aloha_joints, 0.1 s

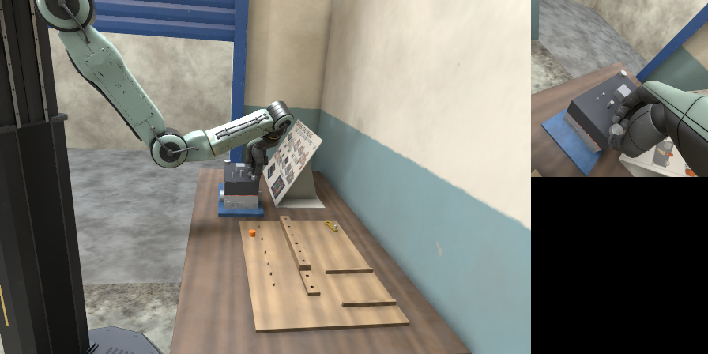R joints -33 27 85 39 -109 -78, 457 386 939, 0 0 -100, -57 82 0, 19, tips 19 35 149, 31 73 150, 9 74 150, -13 49 80. Torso joints 703. Base. Camera 748 -782 1343, -20 92 -32, 97 23 7
[-0.569, 0.476, 1.485, 0.689, -1.905, -1.358, 0.17, 0.019, 0.035, 0.149, 0.031, 0.073, 0.150, 0.009, 0.074, 0.150, -0.013, 0.049, 0.080, 0.703, 0.000, 0.000, 0.000]

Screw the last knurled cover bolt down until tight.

[-0.568, 0.471, 1.492, 0.688, -1.898, -1.343, 0.03, 0.020, 0.041, 0.148, 0.030, 0.072, 0.149, 0.008, 0.073, 0.149, -0.013, 0.049, 0.080, 0.703, 0.000, 0.000, 0.000]
